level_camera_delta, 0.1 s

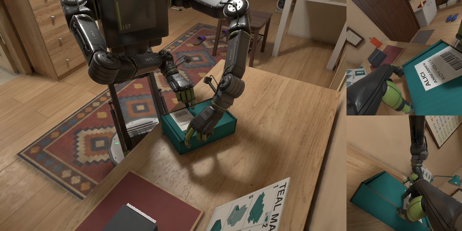R 49 664 805, 24 88 -40, 43 -47 -77, 16, tips 15 25 124, 15 69 126, 7 43 74, -10 40 66, -22 39 59. L 77 683 643, 0 100 0, 85 0 52, 85, tips 15 3 124, 23 -97 125, 6 -97 125, -10 -40 66, -21 -39 60. Base. Camera 752, -2 67 75, 100 3 0

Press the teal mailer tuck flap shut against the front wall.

R493497508499500500492t499507498i500500500m500501499r500500500l500500500 L500501501500500500501t504501500i501501500m500500500r500500500l499500500 B500500500
